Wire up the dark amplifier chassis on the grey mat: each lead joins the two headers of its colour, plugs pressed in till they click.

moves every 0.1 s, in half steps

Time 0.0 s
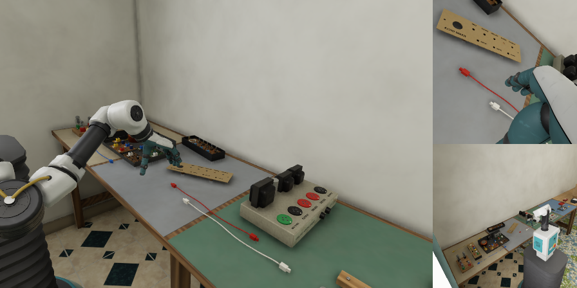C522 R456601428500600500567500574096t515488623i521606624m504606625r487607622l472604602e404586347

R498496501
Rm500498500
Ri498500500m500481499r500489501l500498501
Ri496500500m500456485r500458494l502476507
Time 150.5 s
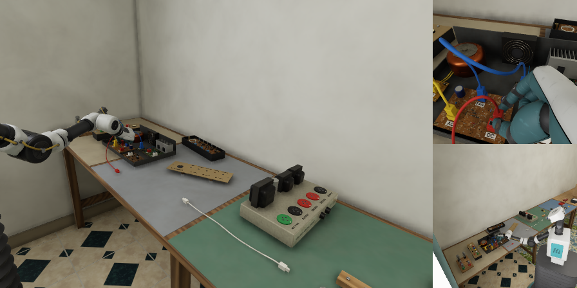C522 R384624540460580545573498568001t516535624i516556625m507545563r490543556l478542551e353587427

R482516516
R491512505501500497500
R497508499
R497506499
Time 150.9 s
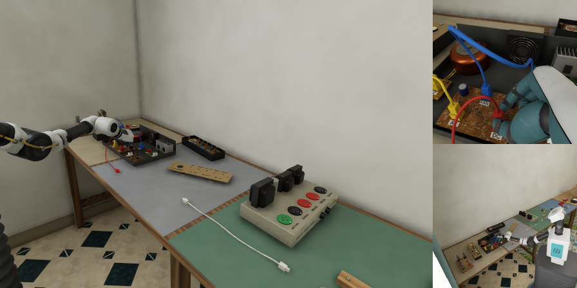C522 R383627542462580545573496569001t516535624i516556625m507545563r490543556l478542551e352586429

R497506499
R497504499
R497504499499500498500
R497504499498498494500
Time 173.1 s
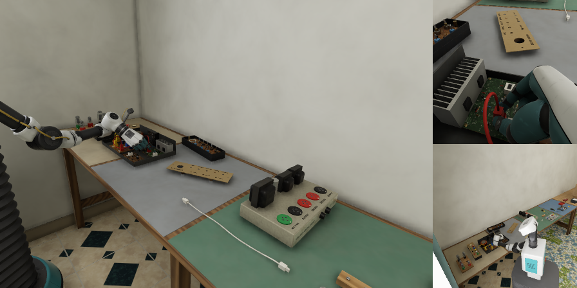C522 R416630540546578541570497428000t517537624i516558626m507545563r490543556l478542551e335597471

R498532501
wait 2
R496520499t502520492i504478491
R495510497t499500500i500499500
R495502497t500498500i500502500
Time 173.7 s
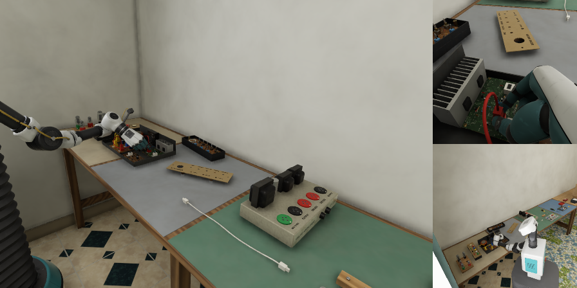C522 R416630540546579541570497428001t517536624i516558626m507545563r490543556l478542551e335597471

R492496496t500496500i500504500
Rt499491500i499510499m500500502r500499502l500499501
R492488496t498489500i499511499m500501504r500498504l501498505
R492480494t498492500i499508499m500500505r500499503l500499503
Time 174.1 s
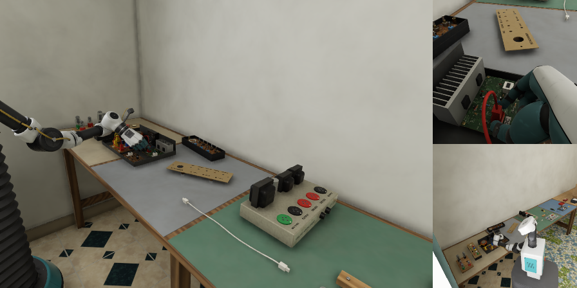C522 R415630540544580540570497428014t516528624i515567625m507545565r490542558l478541553e334598470

R491468492i500502500m500497505r500499507l500498505
R488452487m500497505r500499505l500499504
R482436483m500499504r500499505
R477420480r500500502
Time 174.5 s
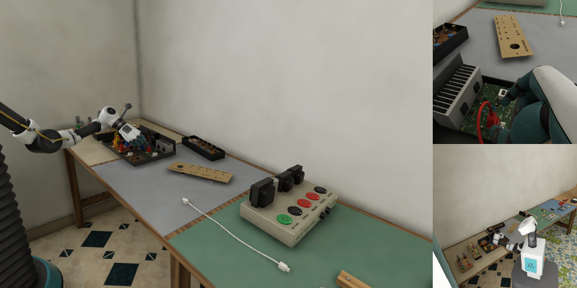C522 R413622538544580541570497429018t515524624i515570625m507543571r490540565l478539558e334599468

R474414479m500500502l501500501
R476416478m500500502r500500501
R479430481
R486456490l500500501
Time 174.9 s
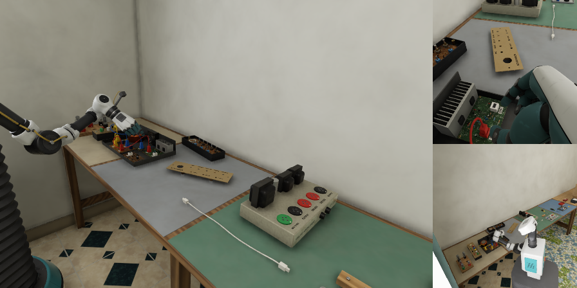C522 R409607534544580541570497429018t515524624i515570625m507543574r490540566l479539559e335600467

R494480495
R497494499
hold
hold
hold
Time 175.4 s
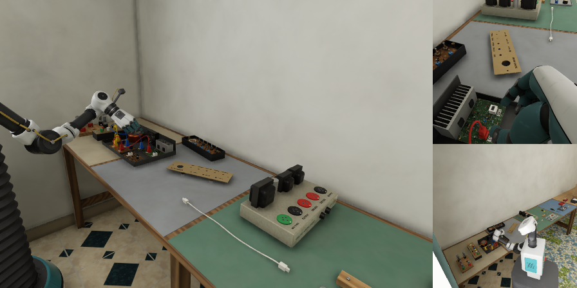C522 R409605534544580540570497428018t515524624i515570625m507543574r490540566l479539560e335599468

R506480492495490504500
R518462484490478509500
R532438475485466513500
R538428469481460514500
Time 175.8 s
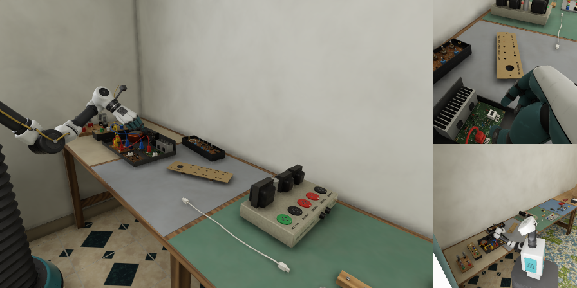C522 R412599531535584541578497438018t515524624i515570625m507543574r490540566l479539560e341598465

R540422468480456515500
R537426471477456514500
R530434476480462510500
R523444480483470507500
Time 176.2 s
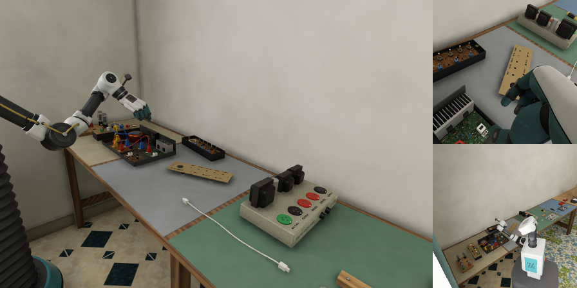C522 R419586526516592535593498463018t515524624i515570625m507543574r490540566l479539560e356589460

R513466488490482503500
hold
hold
hold
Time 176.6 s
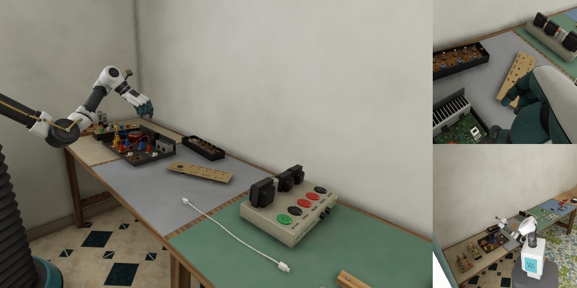C522 R421582524512594533596498471018t515524624i515570625m507543574r490540566l479539560e360586459

hold
hold
R497498499
hold
R497498499
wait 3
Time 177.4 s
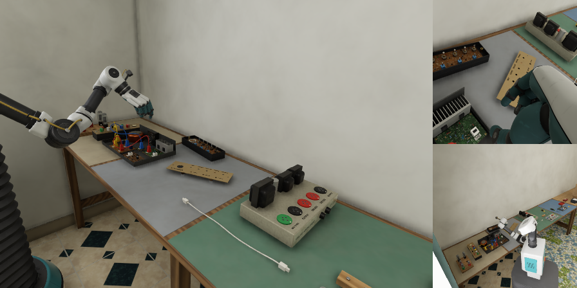C522 R421583524512594533595498470018t515524624i515570625m507543574r490540566l479539560e360586459

B500499499
B499495498
B498490495
B498484492
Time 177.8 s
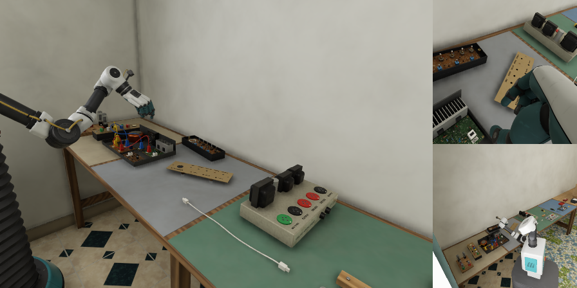C522 R424582522513594532595497469018t515524624i515570625m507543574r490540566l479539560e362586457

B497479489
B496474487
B495469485
R495494497500500500500 B494465483
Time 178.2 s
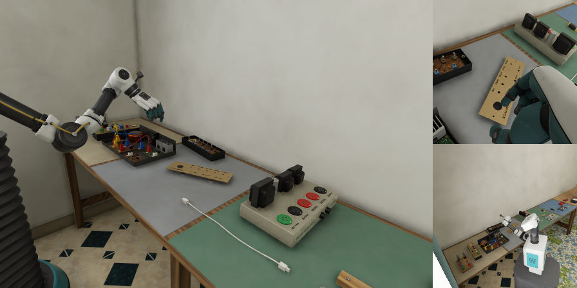C522 R438582510514594532594498466018t515524624i515570625m507543574r490540566l479539560e373586449

B493461481
R497496499 B492458479
B492455477
B492452476
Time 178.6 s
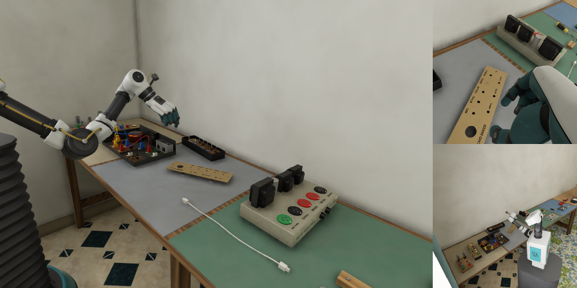C522 R459582491516594531592498460018t515524624i515570625m507543574r490540566l479539560e389586435

B492450475
B491448474
B491449474
B491449475
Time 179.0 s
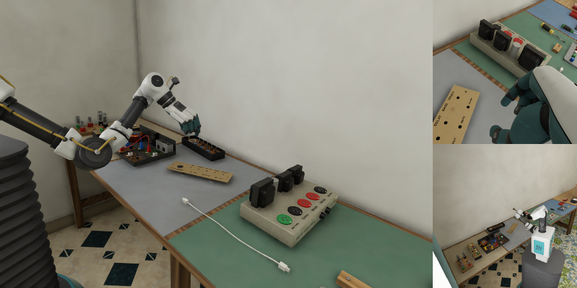C522 R482583466518594530588498453018t515524624i515570625m507543574r490540566l479539560e408586416

B491449475
B491450475
B491451475
B492453476
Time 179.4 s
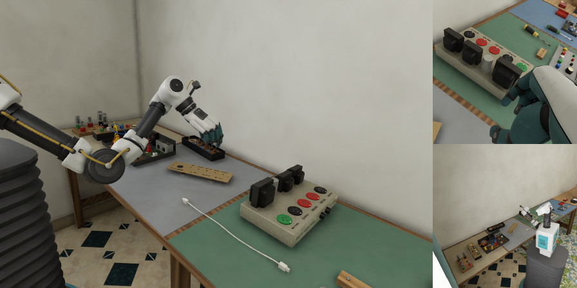C522 R503583441520594528585498447018t515524624i515570625m507543574r490540566l479539560e425586396

B492456478
B493460480
B494463482
B495467484
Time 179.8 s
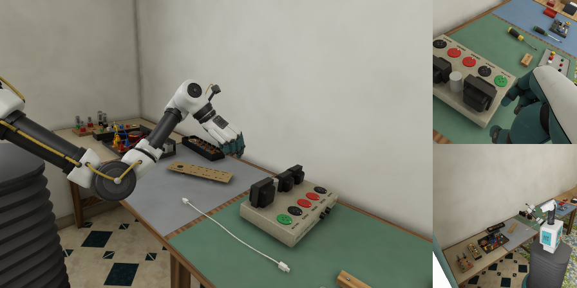C522 R518582420522594527581498442018t515524624i515570625m507543574r490540566l479539560e439586379

B495471486
B496477488
B497482491
B498487493
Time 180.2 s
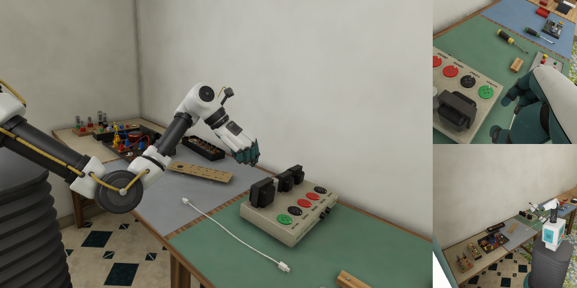C522 R526583407523594526580498440018t515524624i515570625m507543574r490540566l479539560e446586368

B499493496
hold
hold
R503502491495490504500
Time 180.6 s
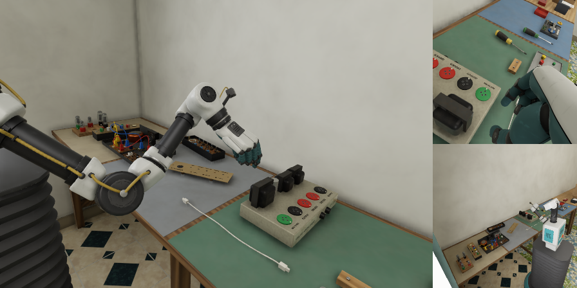C522 R527582406523594526580498439018t515524624i515570625m507543574r490540566l479539560e447586366

R514512477490478507500
R524524463483464512500
R526530458477456514500
R528532455473452513500
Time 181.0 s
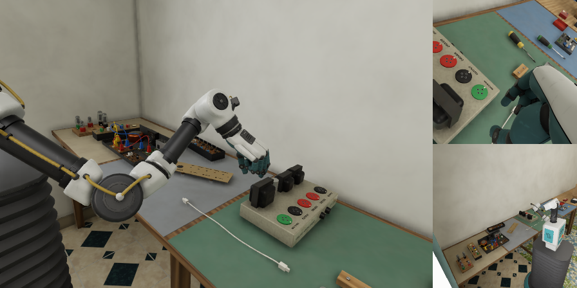C522 R530587400511597519590498457018t515524624i515570625m507543574r490540566l479539560e450584356

R526532458471452509500
R525534459471452507500
R525534459470450505500
R526534456470450503500
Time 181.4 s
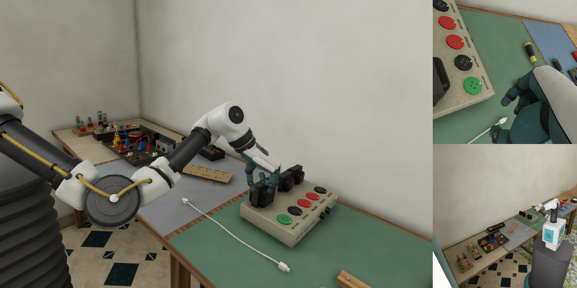C522 R537596390501600499600499494018t515524624i515570625m507543574r490540566l479539560e452580347

R526534456471450501500
R524536457470452497500
R522534457471452495500
R520534458470450493500
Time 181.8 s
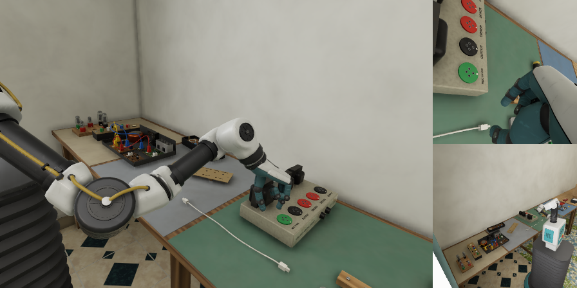C522 R542603381506598480596499527018t515524624i515570625m507543574r490540566l479539560e452578340

R521534455472450490500
R520536456473450488500
R521536453474452485500
R518538457476454485500
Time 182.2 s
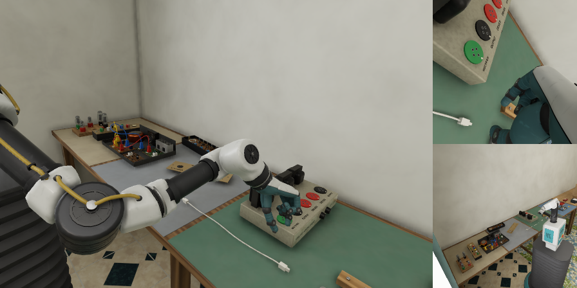C522 R548611372524591467582500558018t515524624i515570625m507543574r490540566l479539560e451576330

R515540462481460485500
R509546474486472490500
R504548486494486494500
R499534496497494497500
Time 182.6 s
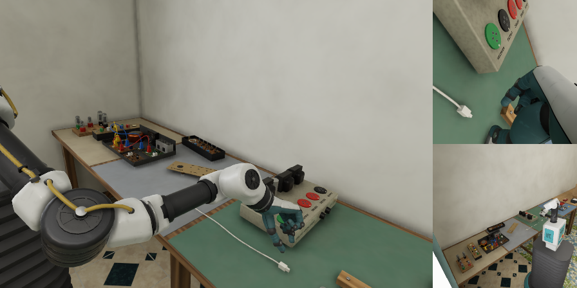C522 R550620367535587465571500571018t515524624i515570625m507543574r490540566l479539560e448576325

hold
hold
hold
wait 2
R497494499
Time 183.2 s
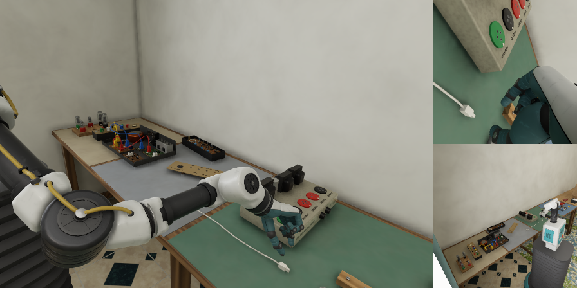C522 R550621367536586464570500571018t515524624i515570625m507543574r490540566l479539560e448577325

hold
hold
R498496501
hold
hold
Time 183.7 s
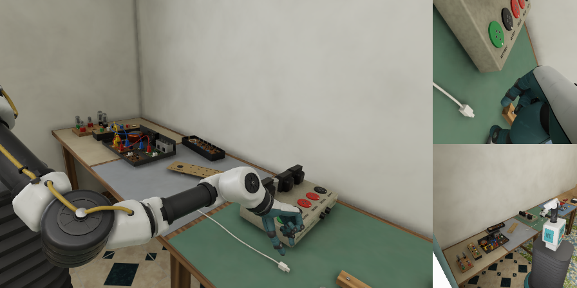C522 R550621367536586464570500571018t515524624i515570625m507543574r490540566l479539560e448577325

R494508502493500492500t500501500i500498500
R492524507484500482500t501506499i501494499m500501499r500500498l500500499
R488544510473500473500t500501500i500498500m499501500r500500499l501500500
R489552512466500467500t500506499i500494499m500500499r500500499l500500499
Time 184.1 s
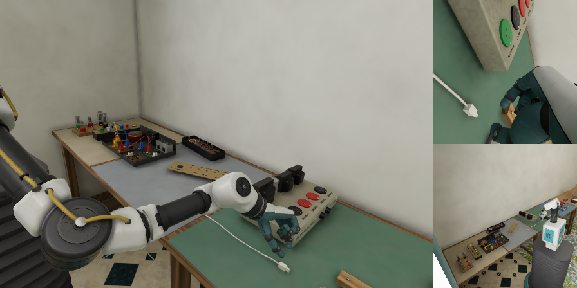C522 R550625367544579457571500571013t515527623i516566625m507544573r490540565l479539559e444584329

R491558511469498468500t500499500i499500500m500500501r500500501l500500501
R492554509475498474500t500505500i500495499m500500499r500500499l500500499
R499542503484498484500t500499501i500500501m500500501r500500501l500500501
R499530498t500505499i501494499m500500499r500500499l500500499
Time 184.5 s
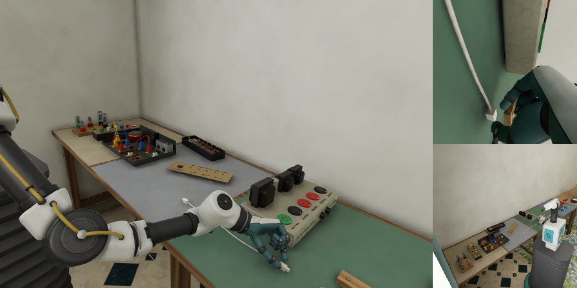C522 R549636369556562445570500572009t515530624i515563625m506543573r490540565l479539559e437594338

Rt500498501i500503501m500500501r500500501l500500501
hold
R497496499
hold
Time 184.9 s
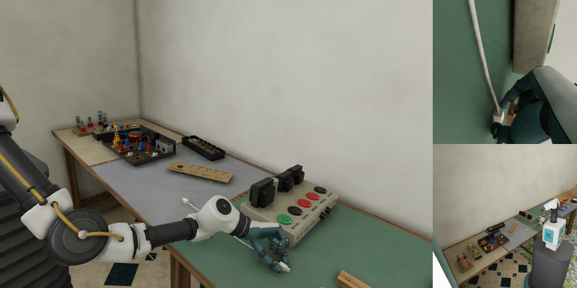C522 R550638368557561445570500572012t515528625i516566626m507543574r490540566l478539560e437595339

hold
Rt500506500i500495500
hold
Rt500506500i500494500
Rt500505500i501494500
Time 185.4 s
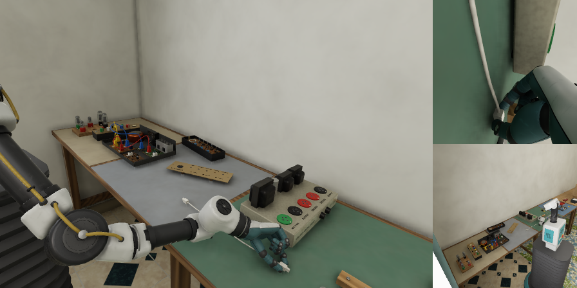C522 R550638368557561445570500572004t515533625i516561626m507543574r490540566l478539560e437595339

Rt500505500i501494500
Rt500503500
Rt500506498i500494498l501500499
Rt501511496i502489496m500500497r500500497l501500497
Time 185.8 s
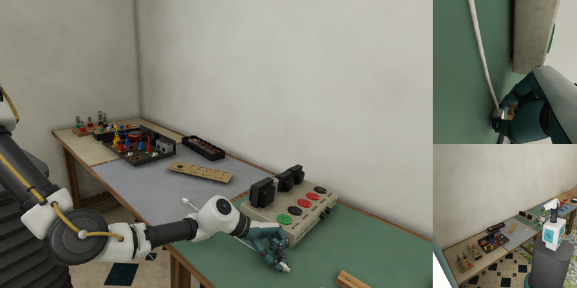C522 R550638368557561445570500572002t515535625i516559627m506543574r490540566l478539560e437595339

Rt501515494i502485494
R498496501m500500497r500500497
Rt501516495i502484494m500500497r500500497l501500497
Rt502516495i503485494m500500497
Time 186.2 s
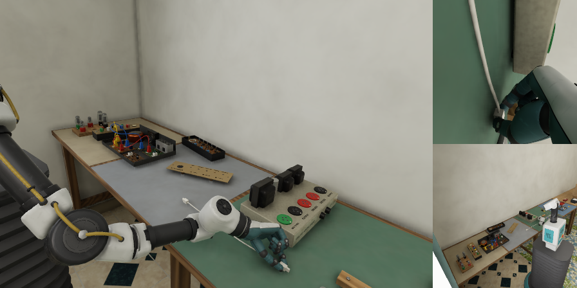C522 R550638368557561445570500572000t515536624i516557626m507544571r490540563l479539557e437595339

Rt502515495m500500497r500500497
Rm500500497r500500497l500500498
hold
Rm500500497r500501497l500500498
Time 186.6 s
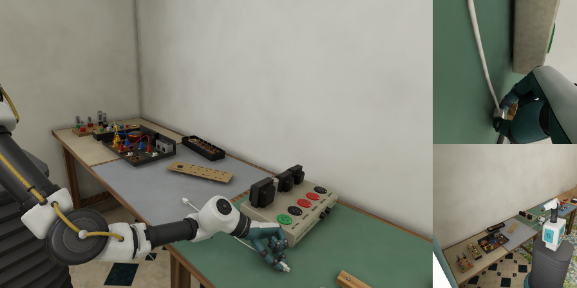C522 R550638368557561445570500572000t515536624i517557626m507544566r490540558l479539553e437595339

hold
R498492501
R496472501m500501498r500501499l500501499
R495446504
R488418516504502505500
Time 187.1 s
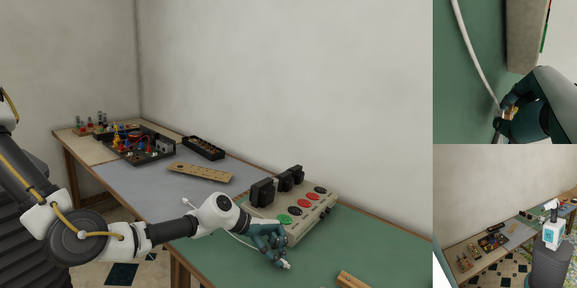C522 R550633368557561445570500572000t515536624i517557626m507545563r490541557l479540552e438594337

R477402533509504510500t503515495r499501499l500501499
R468398550515506514500
R461402561518508515500
R460406565518508517500
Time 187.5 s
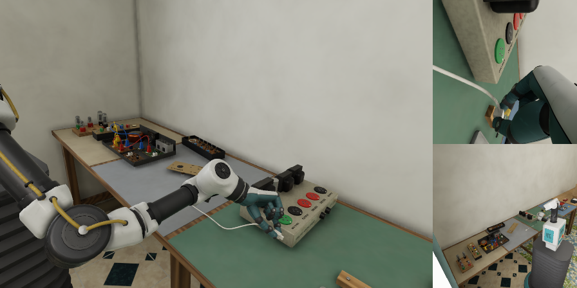C522 R544616377550570449572499569000t516536624i517557626m507545563r490542556l478541551e442589335

R460408565519508519500
R457416568521508521500
R452428574523510520500
R447448584526510521500
